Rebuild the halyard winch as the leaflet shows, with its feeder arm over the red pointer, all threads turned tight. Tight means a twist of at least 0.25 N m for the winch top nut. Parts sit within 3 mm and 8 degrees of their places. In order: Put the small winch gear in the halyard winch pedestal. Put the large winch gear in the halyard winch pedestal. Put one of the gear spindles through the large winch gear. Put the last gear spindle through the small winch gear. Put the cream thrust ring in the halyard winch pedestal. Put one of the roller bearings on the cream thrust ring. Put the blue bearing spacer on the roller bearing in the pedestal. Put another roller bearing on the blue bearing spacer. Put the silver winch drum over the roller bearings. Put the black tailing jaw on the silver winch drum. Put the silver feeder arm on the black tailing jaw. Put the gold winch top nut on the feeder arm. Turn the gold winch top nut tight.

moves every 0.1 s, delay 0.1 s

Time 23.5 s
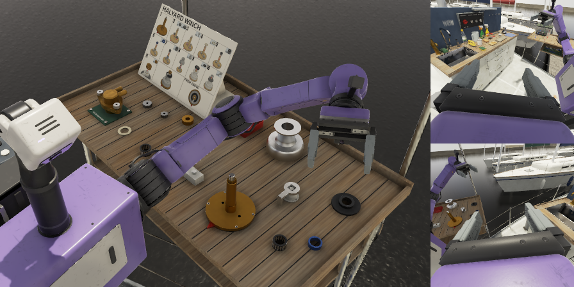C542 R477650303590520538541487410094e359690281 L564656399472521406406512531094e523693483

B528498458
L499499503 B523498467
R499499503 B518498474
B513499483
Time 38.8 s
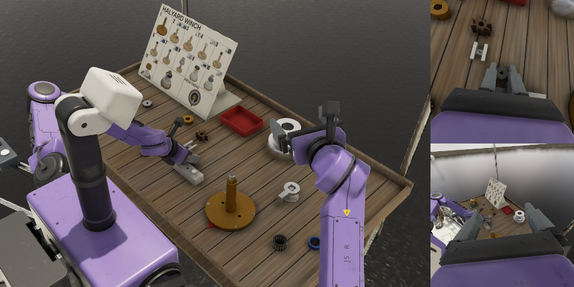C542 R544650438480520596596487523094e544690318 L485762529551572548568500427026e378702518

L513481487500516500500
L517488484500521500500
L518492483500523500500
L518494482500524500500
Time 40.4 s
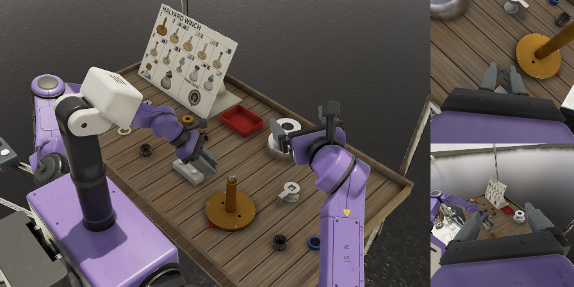C542 R544650438480520596596487523094e544690318 L502755502566572478469500405026e384697520

L502499474500524500500
L500500474499524500500
L500500474499524500500
L500501474499524499500
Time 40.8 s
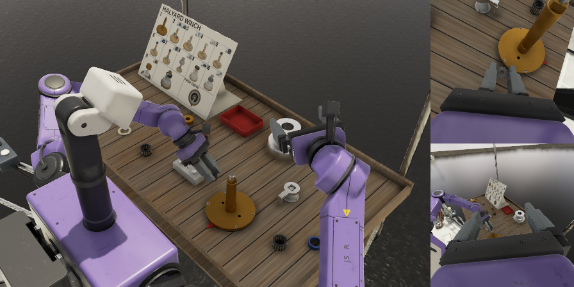C542 R544650438480520596596487523094e544690318 L502755494557572461444499417026e389697521

L502503474500522499500
L505508476500518499500
L507511478500512500500
L506510486500507500500
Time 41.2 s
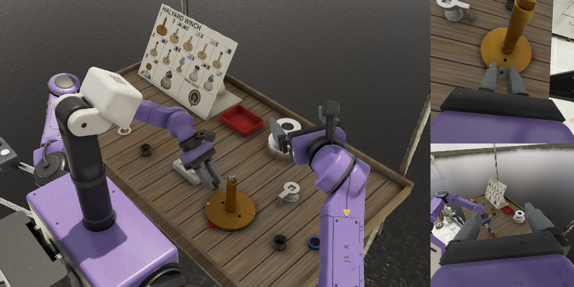C542 R544650438480520596596487523094e544690318 L504757486549572451429500429026e396698523

hold
hold
hold
hold
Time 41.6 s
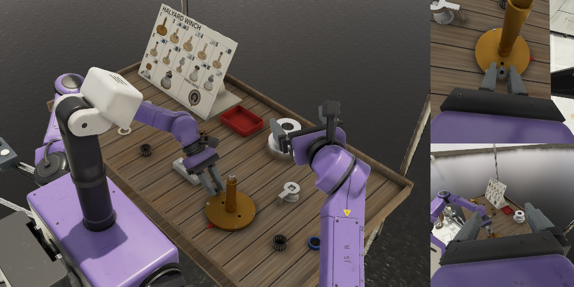C542 R544650438480520596596487523094e544690318 L505759485548572449427500431026e398698523

hold
L505502495
L509505489501500501500
L512509485502500501500
L513510484
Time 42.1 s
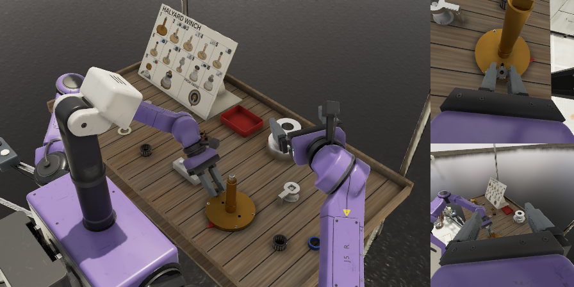C542 R544650438480520596596487523094e544690318 L506760483547572450427500431026e402697523

L510511488
L506510493501500500500
hold
hold
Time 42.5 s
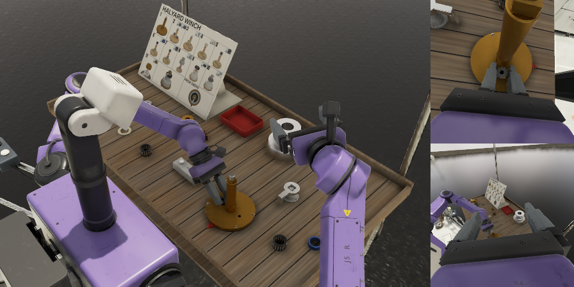C542 R544650437480520596596487523094e544689318 L510762479547573451427501431026e406697524

hold
hold
L500504499500500501517
hold
L500503500
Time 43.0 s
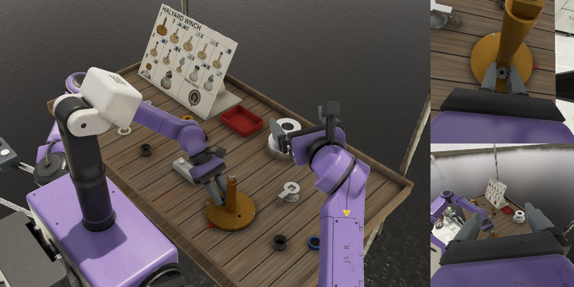C542 R544650438480520596596487523094e544690318 L510763479547573451427501431043e406697524

hold
hold
hold
hold
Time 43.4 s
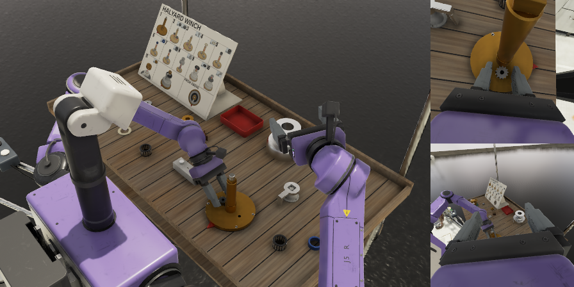C542 R544650438480520596596487523094e544690318 L510763479547573451427500431043e406697524

L494493505
L488484512501499500516
L481473524501496500500
L476469532500491500500
L476473537499485500500
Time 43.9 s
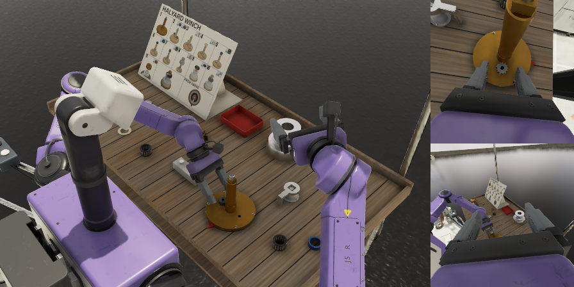C542 R544650438480520596596487523094e544690318 L506758484548574453429501429059e397696523

L478479539499480501500
L481486538500478501500
L483489538500477501500
L483490537500477501500
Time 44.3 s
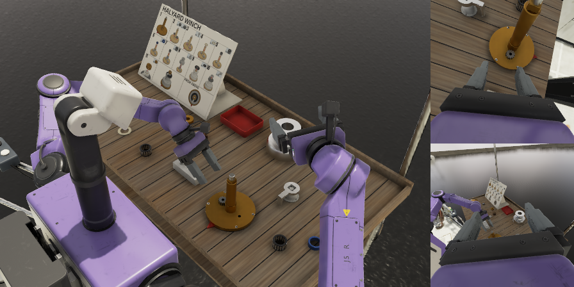C542 R544650438480520596596487523094e544690318 L498751497557574464447500416059e382698520

L483491537499476501500
L483492537500476501500
L483493537500476501500
L482494537500477501500
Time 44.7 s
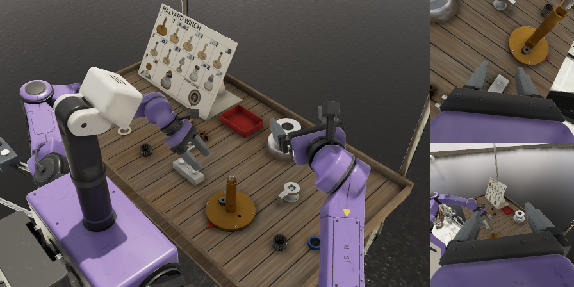C542 R544650438480520596596487523094e544690318 L492747511565574483475499403059e372702516

L482495537500477501500
L481497537499477501500
L482497538500476501500
L481499538500476501500
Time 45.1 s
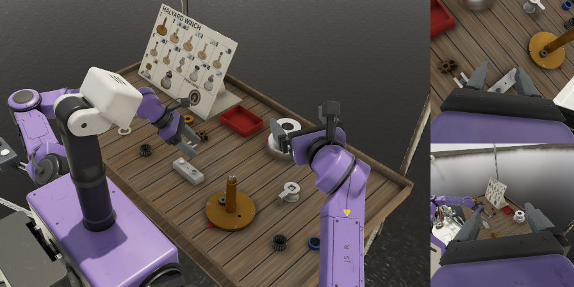C542 R544650438480520596596487523094e544690318 L486746522567574498499498400059e365707512

L481499538500476501500
L480500538500476501500
L480500538500476501500
L480500538500477501500
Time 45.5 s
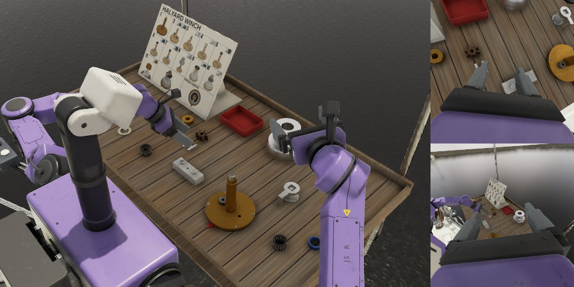C542 R544650438480520596596487523094e544690318 L478746536563575518530498405059e362711510

L479500538500477501500
L479500538500477501500
L479500538500476501500
L479500538500476501500
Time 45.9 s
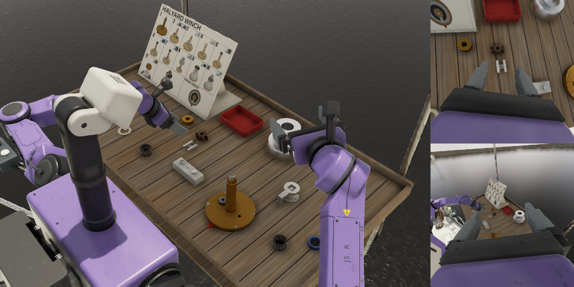C542 R544650438480520596596487523094e544690318 L472746547557576532551498414059e360713509

L478500537500476501500
L478500537500476501500
L478500537500476501500
L478501536500477501500
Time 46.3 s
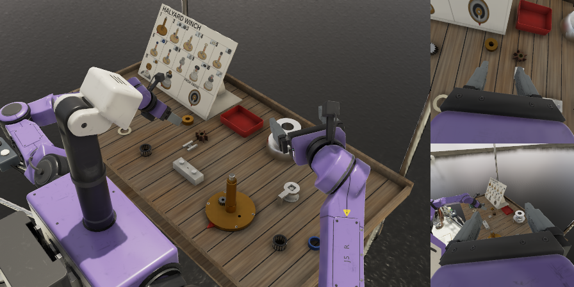C542 R544650438480520596596487523094e544690318 L465746560545576546573498432059e361712509

L478502536500477501500
L478504536500476501500
L478504535500476501500
L478505535500476501500
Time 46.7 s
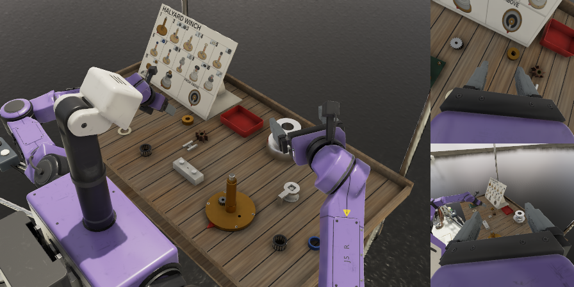C542 R544650438480520596596487523094e544690318 L457747572530577556589498454059e363710511

L477506534500477501500
L477507534500477501500
L477508534500477501500
L477508534500476501500
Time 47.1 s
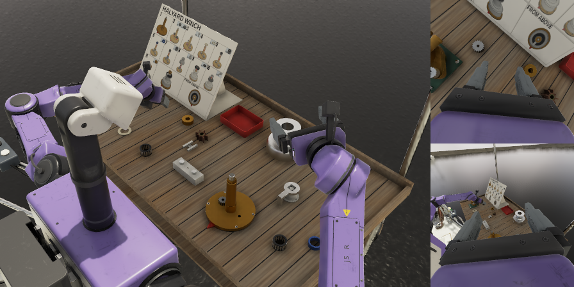C542 R544650438480520596596487523094e544690318 L448749585511578562599499483059e367706513

L477509533500476501500
L478509532500477501500
L479510531500478501500
L483514526500483500500
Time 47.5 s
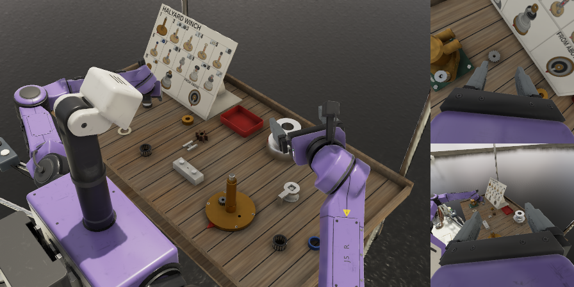C542 R544650438480520596596487523094e544690318 L441752596493578562599500510059e374701517

L488517520500488500500
L493514512
hold
hold
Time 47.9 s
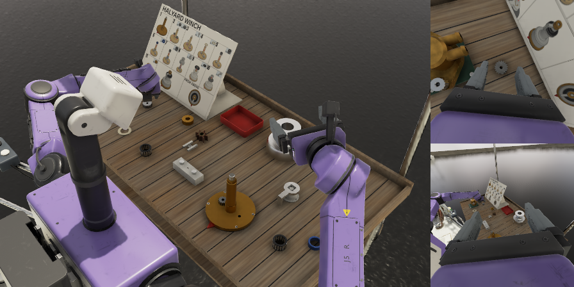C542 R544650438480520596596487523094e544690318 L438757601487578561598500521059e378700519

hold
hold
hold
L500506504
L500511507
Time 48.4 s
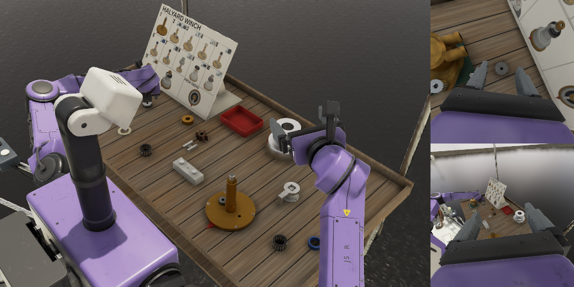C542 R544650438480520596596487523094e544690318 L437757601487578561598500521059e378701519

L499518509
L499521510
L499520508
L499517506
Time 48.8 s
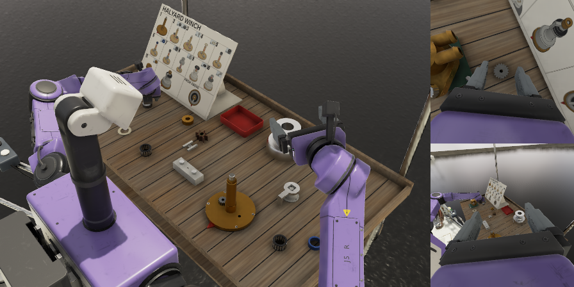C542 R544650438480520596596487523094e544690318 L437763604487578561598500521059e381701520

L499510503
hold
L500501500
L500500500500500500460
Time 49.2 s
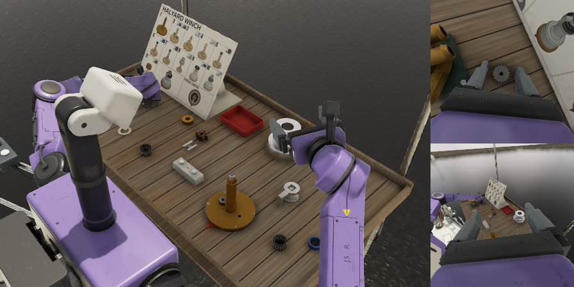C542 R544650438480520596596487523094e544690318 L437766606487578561598500521059e382702520

L500500500500500500460
L500500500500500500460
L500500500500500500490
L500500500500500500490
L500500500500500500490
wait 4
L500488499
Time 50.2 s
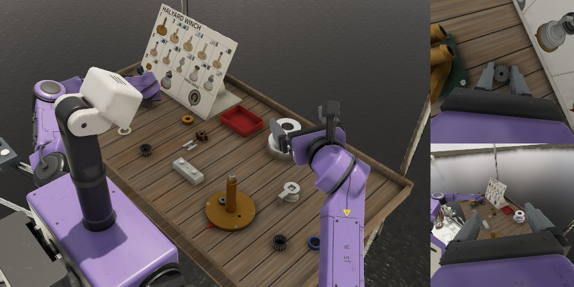C542 R544650438480520596596487523094e544690318 L437766606487578561598500521036e382702520

L502475497
L506459489500498500500
L510449480
L516446469500496500500
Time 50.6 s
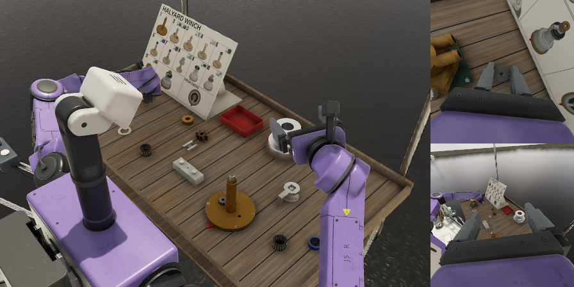C542 R544650438480520596596487523094e544690318 L439756603486578561598500522036e380699519

L521450461500496500500e499487497
L527460453500496501500e505486499
L531471448500496501500
L535480444500496500500
